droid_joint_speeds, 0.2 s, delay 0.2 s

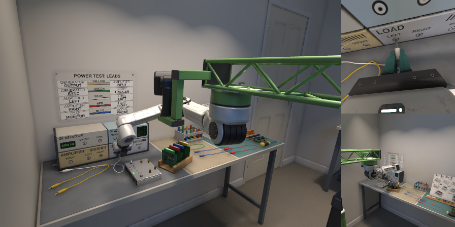R joints 16 93 -103 97 -131 74 92, 879 241 51, 64 -1 -76, -1 -100 0, 14. Torso joints 334. Base. Camera -114 539 548, 82 -53 -24, -54 -84 4

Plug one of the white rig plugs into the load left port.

[0.00, 0.00, 0.00, 0.00, 0.00, 0.00, 0.00, 1.00, 0.000, 0.000, 0.000, 0.00]
